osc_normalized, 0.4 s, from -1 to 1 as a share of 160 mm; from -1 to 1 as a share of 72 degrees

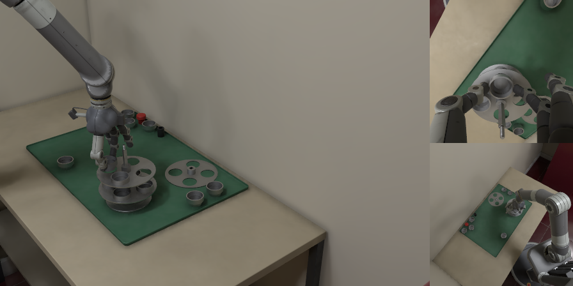R 550 42 153, 1 2 -100, 38 92 3, 47, tips 0 -37 176, 30 96 176, 0 34 178, -30 99 175. Base. Camera 653 -1401 999, 13 86 -49, 99 -15 0

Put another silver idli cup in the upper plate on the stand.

[0.000, -0.001, -0.090, 0.000, 0.000, 0.000, 0.57, 0.000, 0.000, 0.000, 0.000, 0.000, 0.000, 0.000, 0.000, 0.000, 0.000, 0.000, 0.000, 0.000, 0.000, 0.000]
